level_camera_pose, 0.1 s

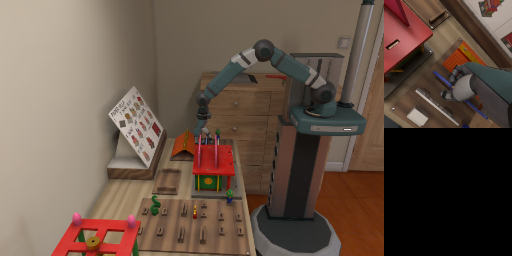R 84 676 1291, 60 80 -3, -80 60 4, 10, tips 15 40 124, 23 64 94, 5 66 99. Base. Camera 745, 0 42 91, 100 1 0
R521669573560580497420560504010t500500500i500500500m500500500 B500500500

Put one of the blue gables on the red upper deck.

R522669573560580498420560502009
